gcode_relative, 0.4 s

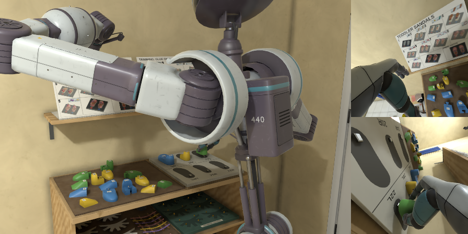R 610 -689 67, 63 -22 -74, 34 94 2, 23, tips 22 28 153, 23 86 154, 9 55 79. L 649 67 520, 0 0 -100, -100 0 0, 119, tips 22 14 152, 30 -130 154, 6 -130 154. Camera -485 877 688, 63 -75 -22, -77 -64 0

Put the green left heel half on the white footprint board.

T1 G91 G1 X-0.5 Y0.2 Z-6.5 A-0.2 B0.4 C0.5 S7.5
